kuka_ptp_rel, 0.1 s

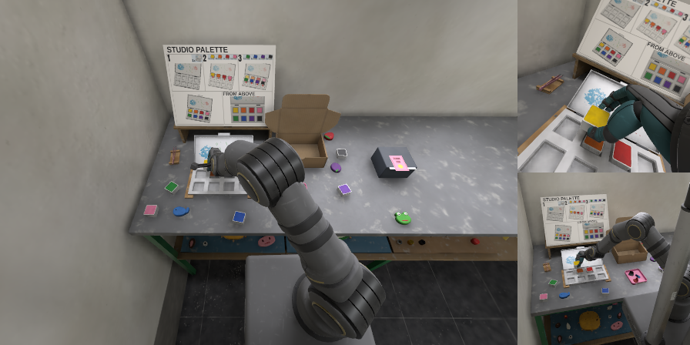R joints -42 43 -8 99 35 -12 13, 531 333 85, 13 42 -90, 99 -7 12, 33, tips 13 15 104, 18 61 105, 4 61 105. Torso joints 589. Base. Head -1 54. Camera 13 158 732, 59 -2 -81, -2 -100 0

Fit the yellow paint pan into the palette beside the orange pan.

PTP_REL {A1 -2.36, A2 2.40, A3 -1.89, A4 -2.56, A5 2.61, A6 0.75, A7 -0.38}
GRIP(18.9)
